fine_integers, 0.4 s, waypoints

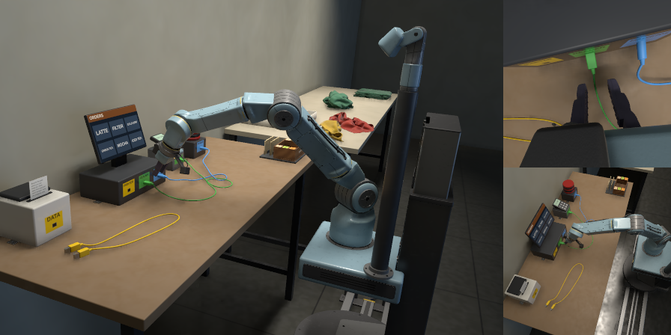R 682 260 92, 48 0 -88, 0 -100 0, 28. Base. Camera -114 1459 583, 34 -89 -31, -93 -38 6
68151,26029,9215,-30414,44,-7805,2792,0,0,0

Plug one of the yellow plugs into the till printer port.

67755,26114,9493,-30438,57,-7748,2792,-3,12,0
